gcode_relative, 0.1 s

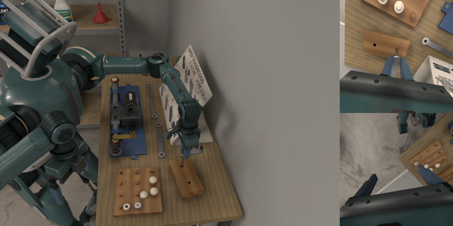R 339 -261 257, -1 0 -100, 0 100 0, 110. L 552 88 117, 0 0 -100, -63 77 0, 21. Base. Camera 736 -623 928, -26 72 -65, 93 37 4

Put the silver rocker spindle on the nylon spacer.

T2 G91 G1 X-12.8 Y3.0 Z10.2 A0.2 B-0.2 C-2.8 S0.0
